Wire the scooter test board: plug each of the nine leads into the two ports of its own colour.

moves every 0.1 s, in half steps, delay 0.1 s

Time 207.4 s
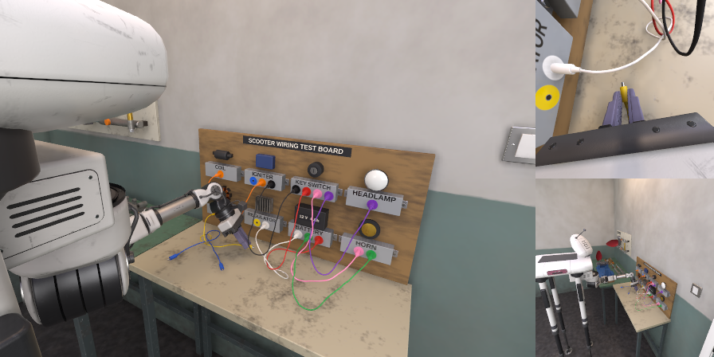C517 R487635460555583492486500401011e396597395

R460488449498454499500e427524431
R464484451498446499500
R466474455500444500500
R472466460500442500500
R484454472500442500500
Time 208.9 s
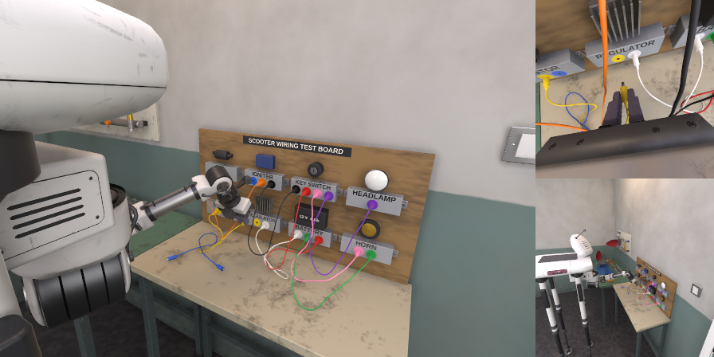C517 R487612466528582550587500451011e393593395

R518510541e523496516
R508506521
R503502511
hold
hold
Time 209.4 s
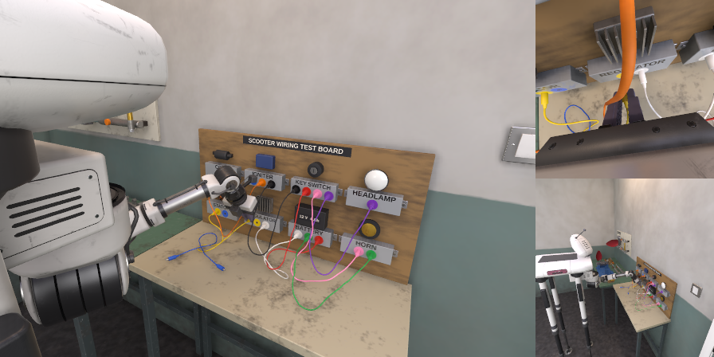C517 R490614474528581551587500452011e399592399

hold
hold
hold
hold
hold
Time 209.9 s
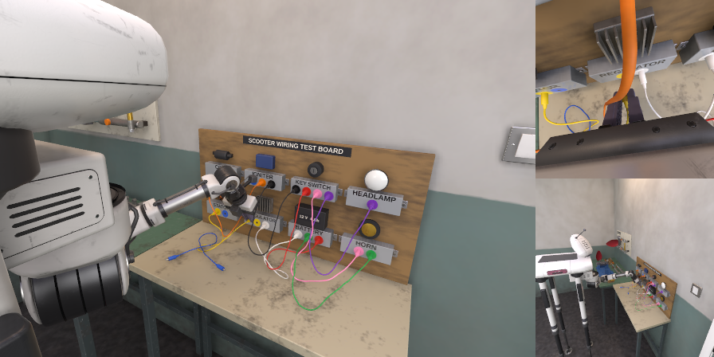C517 R490614474528581551587500451011e399592399

hold
R502512504
R504524505499500502500
R507532509497502501500
R507532511497502501500
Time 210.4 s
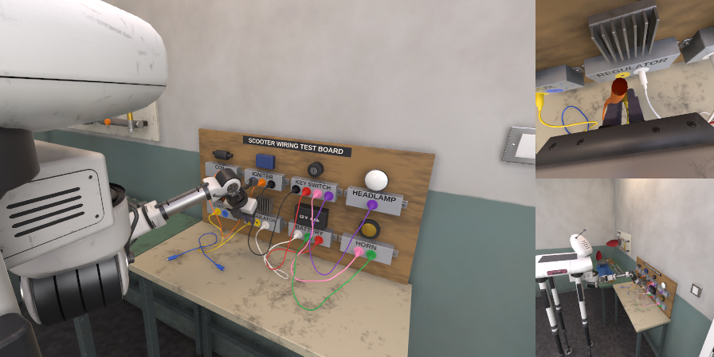C517 R491618475528582550587501451011e400593399

R506522513497500501500
R508512514
R510504515
R510500515
R509498517
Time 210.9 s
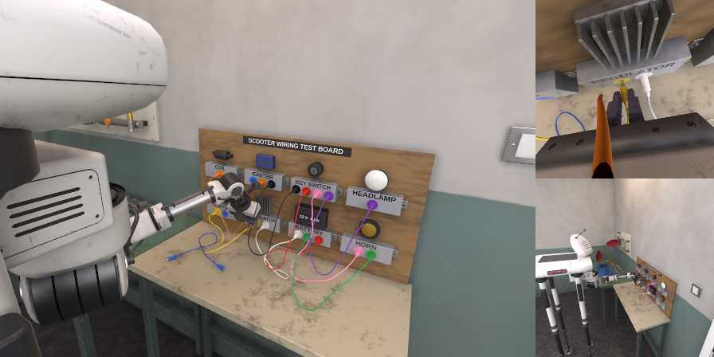C517 R493622479528583549587500451011e403594401

R509498517
R510500518
R511500520
R509500517
Re502494504
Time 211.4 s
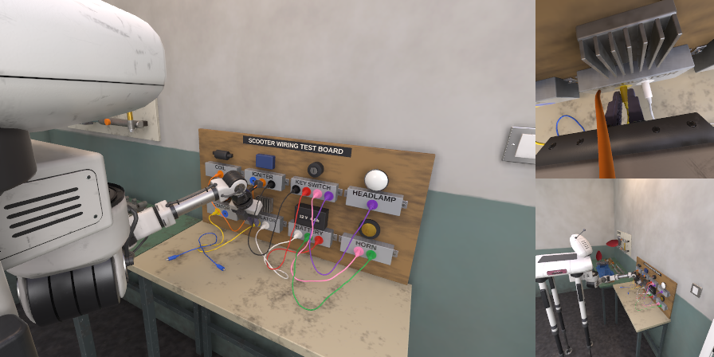C517 R494622481526584547587500451011e406593403

hold
hold
R503500506504500498500
R501500498503500499500
R499500497500500500500
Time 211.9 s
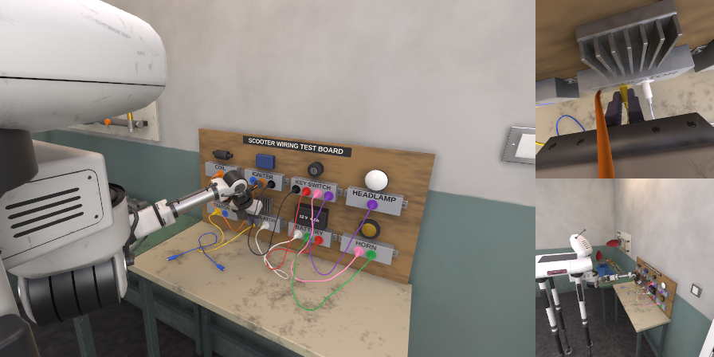C517 R494622481526584548587500451011e405592403

R499500497
hold
hold
R499500497500500500514
hold
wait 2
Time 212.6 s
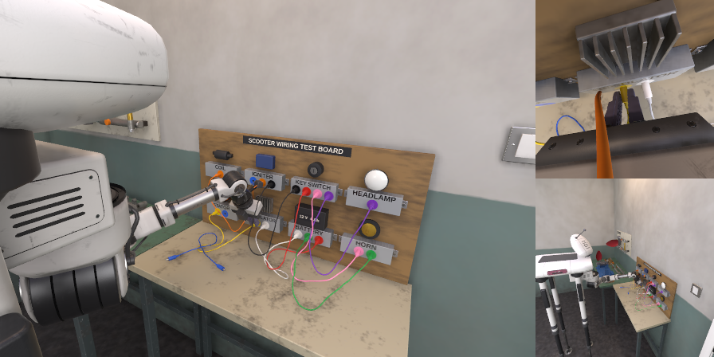C517 R494622481527584548587500451012e405592403

hold
hold
R497492494501500498500
R490478482505502499500
R479460465515502495500
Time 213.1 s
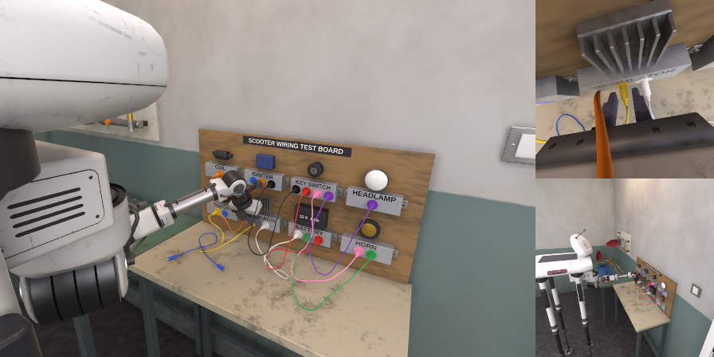C517 R493621480527583548587500451025e405592402

R467446446526500487500e433526449
R455446430533498483500e418542426
R450454420534498481500e422556408
R451460421527492486500e443552416
R456464428513482494500e468528449
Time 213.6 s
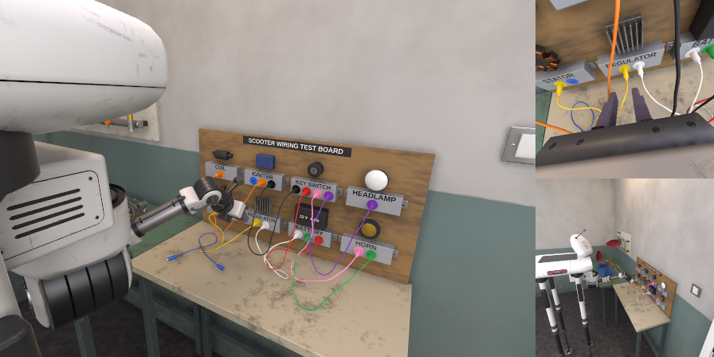C517 R483607462537564568588501452025e387601386

R460472437500470500500e489506487
R460478449491458504500
R455484458486450504500
R450490463485442503500e527478541
R443500471483438502500e512452542
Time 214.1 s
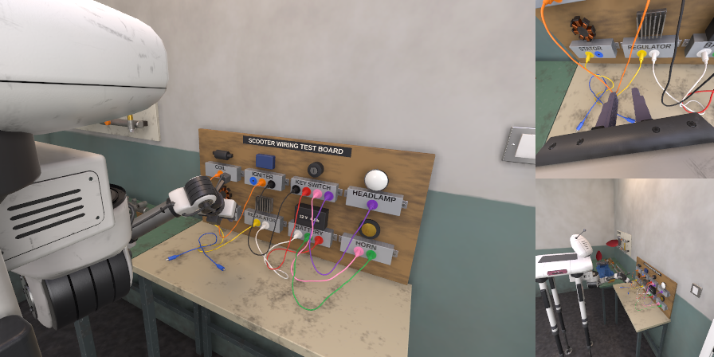C517 R471600448511566575599500485025e385604383

R438508480484438500500e497428537
R434514487484438500500e489424531
R435518492485438498500e480404526
R435520497485438494500e477392516
R435520497486438492500e477402507
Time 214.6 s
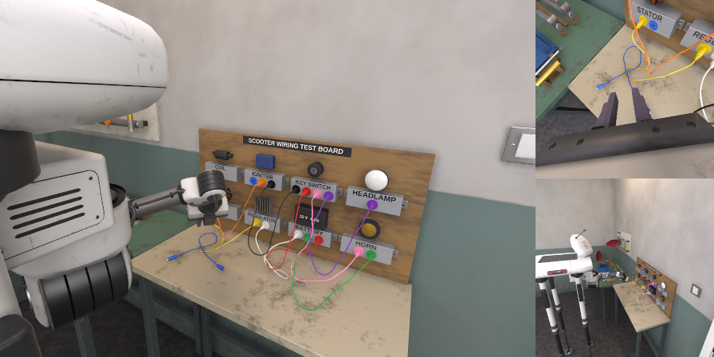C517 R453604444473576559591500542025e384585392

R436522495489438491500e486428501
R436522495492438490500e489444496
R436522495495438493500e487444495
R439522494498440496500e492442498
R440522495500440500500e498434496
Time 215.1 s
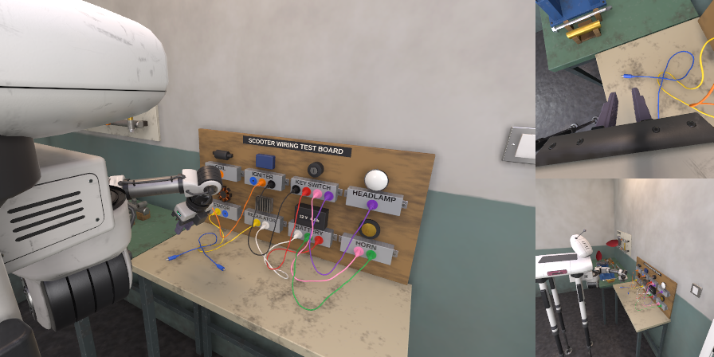C517 R434611442451583527548500588025e379562391

R442524496502440501500e503434499
R444532497500438500500e510446503
R449534500500438500500e515446506
R452540502500440500500e520454509
R458542505502442501500e525458512
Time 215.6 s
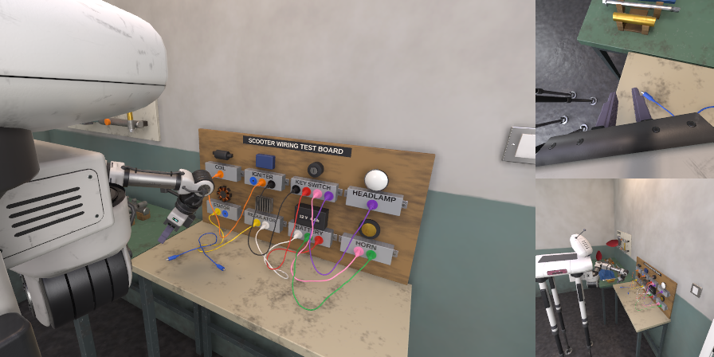C517 R420619442443582499497500600025e380549392

R462546510502444501500e523484516
R467550513501452498500e512518514
R480552518501464498500
R498550527500476500500
R524540535500488500500
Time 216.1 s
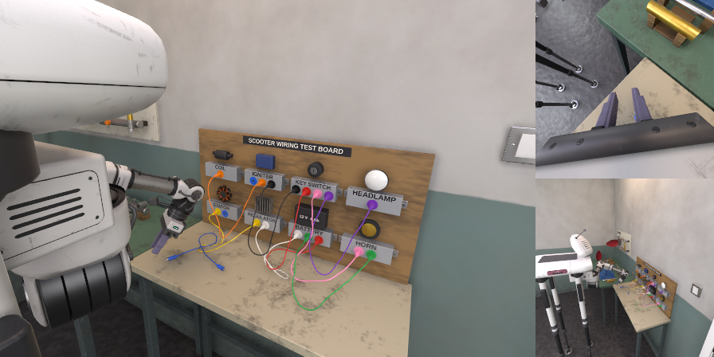C517 R411632445448582474455499589025e385548396

R548524540500496500500
R555510537
R545504526
R528502516e526504515
R514502508e516498509
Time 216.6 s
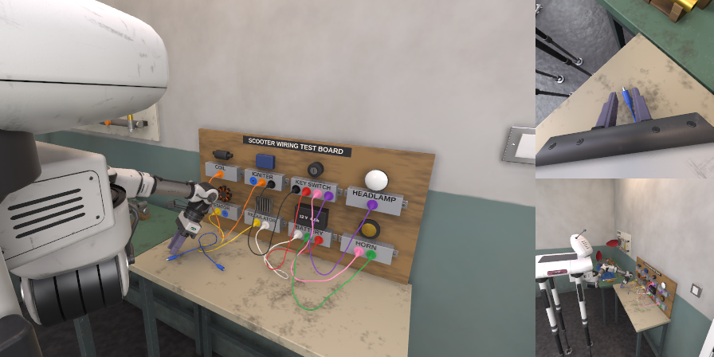C517 R422637454449581472451499587025e397556404

R507500504
hold
hold
hold
R496510500500500500503
R494520499500502500500
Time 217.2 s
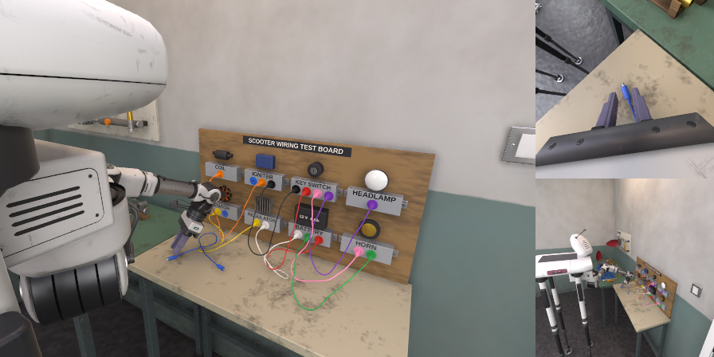C517 R423638455449581473452499588025e399557405

R494526499
R497526498
R497520498
R498514499
hold
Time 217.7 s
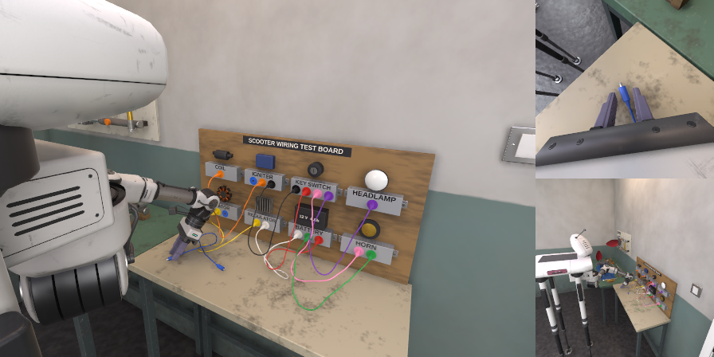C517 R422644454449581473453499588028e398560405

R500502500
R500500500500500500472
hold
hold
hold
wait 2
